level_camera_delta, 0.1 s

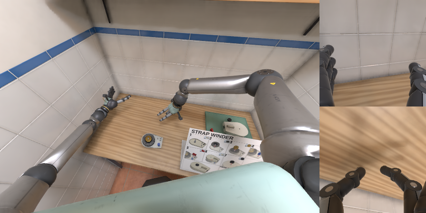R 93 658 468, -11 97 21, -92 -2 -40, 25, tips 0 -22 145, 23 102 129, 0 21 147, -23 103 129. L -296 563 588, 42 -3 91, 91 6 -42, 126, tips 0 76 145, 23 -74 147, 0 -74 147, -23 -74 147. Camera 766, 0 77 63, 100 0 0

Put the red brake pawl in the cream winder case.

R542502498500504499499t500500500i500500500m500500500r500500500 L500500500t500500500i500500500m500500500r500500500
